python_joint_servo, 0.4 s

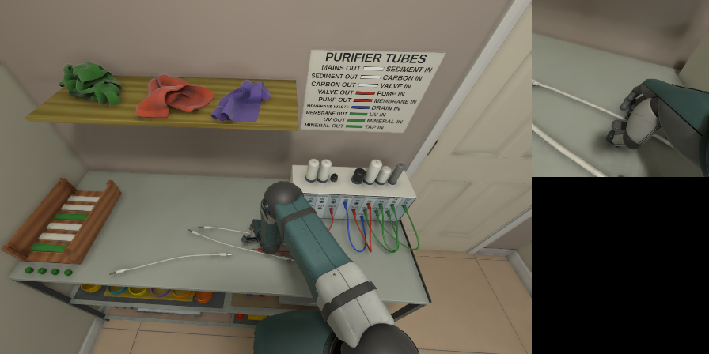R joints -25 85 91 -43 43, 559 273 798, 9 50 -86, 99 -14 2, 14, tips 17 26 107, 17 68 108, 6 43 73. Torso joints 844. Base. Head 2 48. Camera 19 176 1794, 67 2 -74, 4 -100 0
arm.servo_j([-0.440, 1.484, 1.581, -0.749, 0.753])
arm.gripper.move(0.014)
arm.move_thumb(0.017, 0.026, 0.107)
arm.move_index(0.017, 0.068, 0.108)
arm.move_middle(0.006, 0.043, 0.073)
torso.move(0.844)
base.move(0.000, 0.000, 0.000)
head.move(0.036, 0.839)

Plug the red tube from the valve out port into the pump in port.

arm.servo_j([-0.439, 1.431, 1.650, -0.766, 0.752])
arm.gripper.move(0.008)
arm.move_thumb(0.017, 0.033, 0.104)
arm.move_index(0.018, 0.061, 0.105)
arm.move_middle(0.006, 0.043, 0.072)
